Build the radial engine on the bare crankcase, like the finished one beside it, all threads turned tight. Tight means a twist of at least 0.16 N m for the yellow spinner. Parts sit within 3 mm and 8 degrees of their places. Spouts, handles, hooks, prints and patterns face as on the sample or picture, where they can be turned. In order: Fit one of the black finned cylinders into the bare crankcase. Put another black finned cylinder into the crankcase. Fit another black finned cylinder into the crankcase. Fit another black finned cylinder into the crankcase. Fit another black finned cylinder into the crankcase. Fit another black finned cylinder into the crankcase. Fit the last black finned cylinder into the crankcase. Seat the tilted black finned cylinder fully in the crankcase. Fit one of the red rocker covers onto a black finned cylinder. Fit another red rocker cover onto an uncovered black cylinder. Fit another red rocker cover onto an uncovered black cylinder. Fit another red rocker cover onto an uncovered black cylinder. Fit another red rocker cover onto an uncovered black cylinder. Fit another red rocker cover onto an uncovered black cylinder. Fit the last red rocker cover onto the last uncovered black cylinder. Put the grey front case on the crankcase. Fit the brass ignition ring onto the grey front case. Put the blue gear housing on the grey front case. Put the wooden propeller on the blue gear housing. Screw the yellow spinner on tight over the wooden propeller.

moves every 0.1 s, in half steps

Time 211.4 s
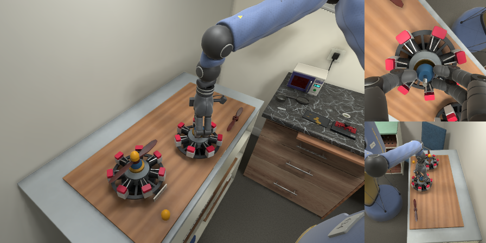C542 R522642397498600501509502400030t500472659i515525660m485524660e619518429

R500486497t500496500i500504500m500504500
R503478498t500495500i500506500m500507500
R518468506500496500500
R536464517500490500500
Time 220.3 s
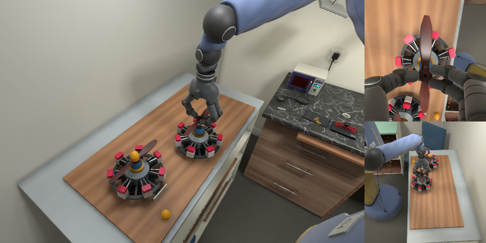C542 R522629397499600500581500441019t500477658i515518660m485518660e621508425

R500500497500506500500
R502502496500508500500
R500504497
R499506496
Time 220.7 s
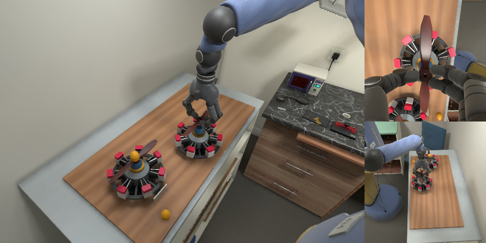C542 R522630397499600500579500438019t500477658i515518660m485518660e621509425

R499506496
R500504497
hold
hold
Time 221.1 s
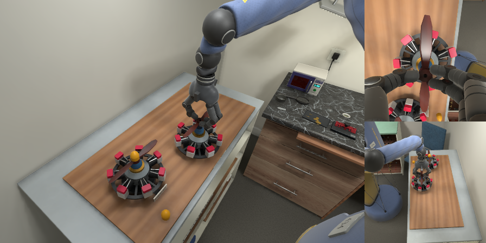C542 R522631397499600500579500438019t500477658i515518660m485518660e620510426

hold
R500502497
R502506499
R502508499
R500508497
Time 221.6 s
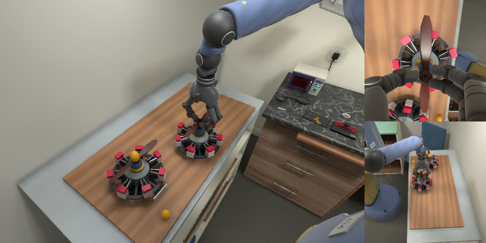C542 R522632397499600500579500438019t500477658i515518660m485518660e620511426

R500510497
R500508497
hold
Rt500504499m500494497
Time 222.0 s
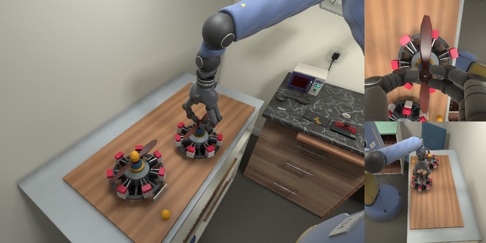C542 R522634397499600500579500438019t500477658i515518660m485518660e620512427

hold
hold
R500500497
R500498497
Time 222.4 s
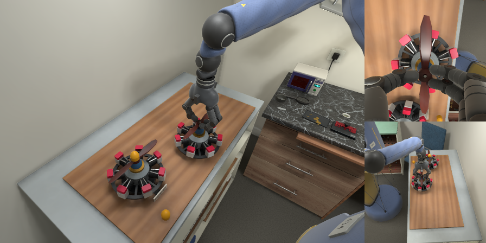C542 R522634397499600500579500438019t500476658i515517660m485518660e620512427

R499496496
R499494496
hold
R500498497
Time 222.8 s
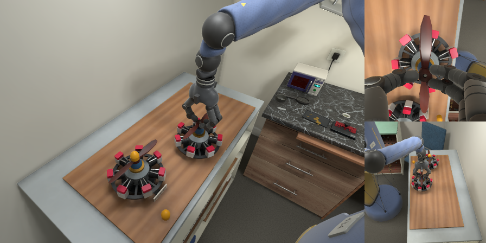C542 R522634397499600500579500438019t500476659i515518660m485518660e620511426

R500502497
R500504497
R499502496
hold
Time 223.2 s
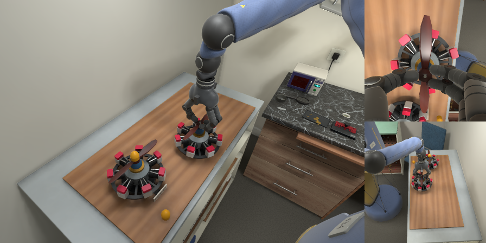C542 R522635397500600500579500438019t500476659i515518660m485518660e620512427

hold
hold
R500504497
R500510497
R500510497e500506503
